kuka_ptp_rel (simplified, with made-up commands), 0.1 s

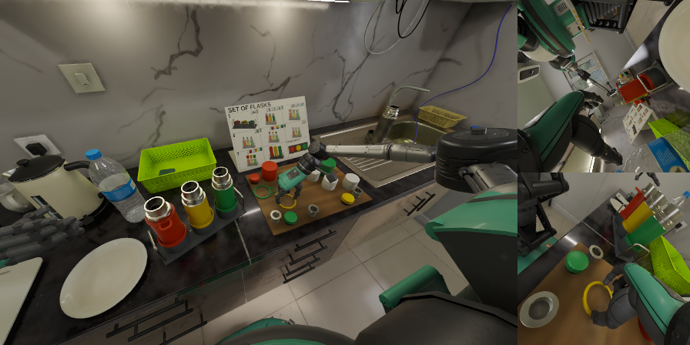R joints 81 64 -107 82 131 -56 -91, 445 -307 27, 0 -1 -100, 5 100 -1, 36, tips 15 12 124, 16 81 123, 6 45 63, -10 42 56, -22 42 51. L joints 26 82 -39 95 -13 71 -4, 440 273 230, 69 -70 -20, 71 70 -1, 96, tips 15 12 123, 22 -105 124, 4 -106 125, -13 -107 121, -28 -105 102. Torso joints 347. Base. Head -23 40. Camera 94 -33 552, 68 -30 -67, -39 -92 1

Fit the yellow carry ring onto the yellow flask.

R: PTP_REL {A1 -0.04, A2 1.42, A3 -0.14, A4 1.89, A5 -0.74, A6 2.67, A7 3.22}
R: GRIP(20.6)
